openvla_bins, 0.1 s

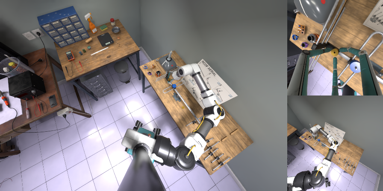R 269 -165 1062, -15 8 99, 46 89 0, 35, tips 0 -24 200, 20 12 199, -20 12 200. Base. Camera 1035, 0 -36 -93

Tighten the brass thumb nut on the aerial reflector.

128 128 128 135 125 87 50 128 128 128 128 128 128 128 128 128 128 128 128
